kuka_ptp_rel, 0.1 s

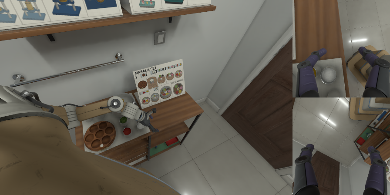R joints -13 139 18 121 -60 38 55, 302 -399 467, 0 0 -100, 0 100 0, 126, tips 0 -74 146, 0 74 147. L joints 12 35 -35 100 -42 -41 140, 392 192 116, 43 -34 -83, -62 -79 1, 77, tips 0 50 146, 0 -44 147. Torso joints 671. Base. Head 33 49. Camera 79 42 758, 55 36 -76, 55 -84 0

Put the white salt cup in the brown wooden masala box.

L: PTP_REL {A1 -2.66, A2 0.68, A3 0.59, A4 1.01, A5 4.21, A6 -0.44, A7 -0.36}
L: GRIP(68.2)
L: SET_thumb({thumb_x 0.0, thumb_y -2.9, thumb_z 0.0})
